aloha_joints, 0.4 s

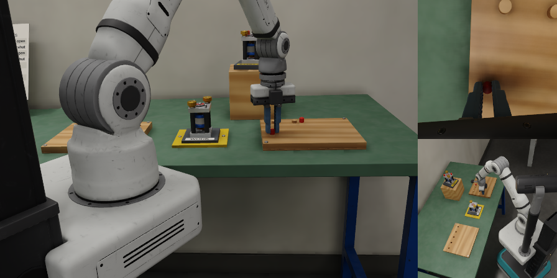R joints -1 38 104 0 37 -44, 594 8 38, 0 0 -100, 70 -72 0, 13. Torso joints 522. Base. Camera -334 -542 383, 72 61 -33, 63 -78 -4
[-0.014, 0.670, 1.818, 0.003, 0.650, -0.761, 0.12, 0.522, 0.000, 0.000, 0.000]

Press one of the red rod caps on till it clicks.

[-0.082, 0.565, 1.846, 0.002, 0.727, -0.692, 0.00, 0.522, 0.000, 0.000, 0.000]
